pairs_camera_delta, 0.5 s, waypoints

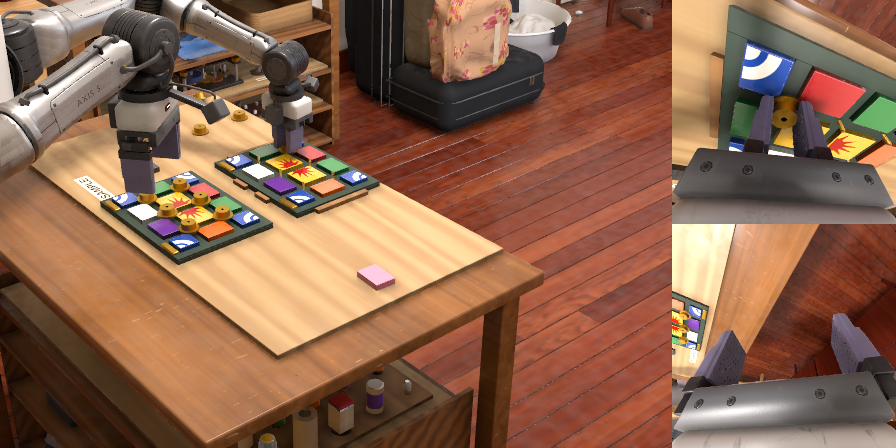R -242 -77 1428, 1 87 49, -19 48 -85, 94. L -99 -168 2216, 0 87 49, 76 32 -56, 24. Base. Camera 991, -1 -87 -49

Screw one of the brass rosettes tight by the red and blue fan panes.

R: position x=+0 y=+0 z=+0 | L: position x=+0 y=+0 z=+0 rotation rx=+0.5 ry=+60.9 rz=+34.4 grip=-8 | base forward=+0 left=+0 turn_left=+0.0
